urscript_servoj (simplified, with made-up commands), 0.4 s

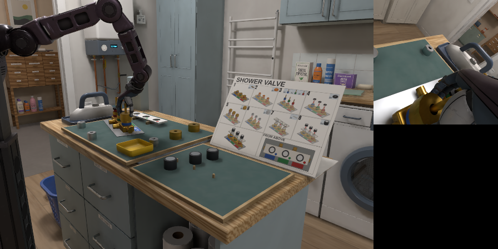R joints 11 117 -91 96 24 47 31, 154 -498 93, -1 0 -100, 76 65 0, 46, tips 12 9 105, 20 68 105, 6 68 106, -9 36 47, -18 35 43. Torso joints 711. Base. Camera -1058 -428 372, 93 -26 -27, -27 -96 0
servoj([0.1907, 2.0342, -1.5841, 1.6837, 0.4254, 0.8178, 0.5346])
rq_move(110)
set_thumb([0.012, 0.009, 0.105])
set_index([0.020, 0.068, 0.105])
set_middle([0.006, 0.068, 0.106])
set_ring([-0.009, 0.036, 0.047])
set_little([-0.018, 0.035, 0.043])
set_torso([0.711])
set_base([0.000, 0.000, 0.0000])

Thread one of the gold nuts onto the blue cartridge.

servoj([0.3054, 2.0808, -1.7022, 1.8069, 0.6748, 0.6525, 0.5403])
rq_move(96)
set_thumb([0.011, 0.006, 0.105])
set_index([0.020, 0.070, 0.106])
set_middle([0.007, 0.071, 0.106])
set_base([0.000, 0.000, -0.0003])
